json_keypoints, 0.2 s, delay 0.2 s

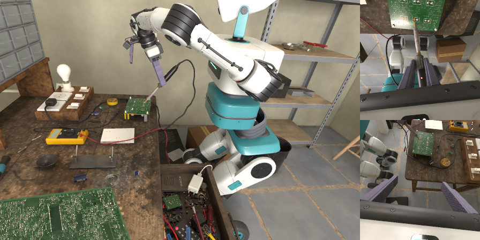R 454 -316 167, 2 61 -79, 100 -3 0, 126. L 356 -52 159, -35 -8 -93, 21 -98 0, 24. Base. Camera 384 824 486, -12 -85 -51, -99 9 9
{"right": {"points": [451.0, -389.3, 262.2, 380.8, -313.7, 167.1, 526.2, -317.9, 167.8]}, "left": {"points": [398.5, -43.2, 270.9, 360.6, -73.8, 159.0, 351.4, -30.7, 159.0]}, "base": [0.0, 0.0, 0.000]}

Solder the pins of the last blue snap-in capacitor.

{"right": {"points": [451.0, -389.3, 262.3, 380.8, -313.7, 167.2, 526.3, -317.8, 167.8]}, "left": {"points": [399.8, -42.5, 260.6, 360.6, -67.3, 148.8, 353.8, -35.8, 148.8]}, "base": [-0.1, 0.0, 0.000]}
